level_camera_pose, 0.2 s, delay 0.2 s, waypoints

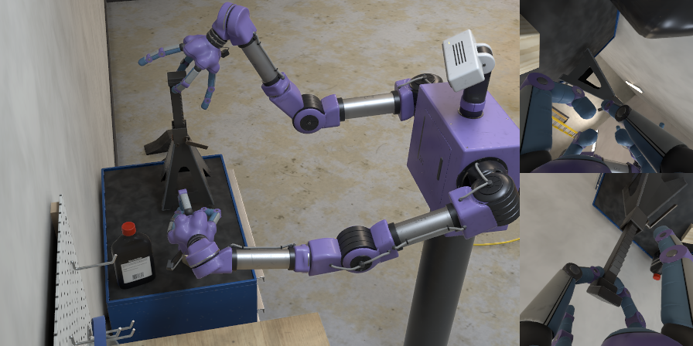R -255 1038 1785, -67 74 -6, 8 -1 -100, 17, tips 0 -19 179, 116 0 177, 6 17 178, -116 0 177. L -230 1314 1523, -33 17 93, -94 1 -34, 15, tips 0 0 179, 34 0 132, 0 -34 132, -34 0 132. Camera 1508, 0 61 79, 100 0 0
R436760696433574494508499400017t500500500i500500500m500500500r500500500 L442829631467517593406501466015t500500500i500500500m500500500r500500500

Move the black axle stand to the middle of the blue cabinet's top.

R432758681434575510486501401002t500525483m493464473 L443828631467517593406500466015t500501500i500501501
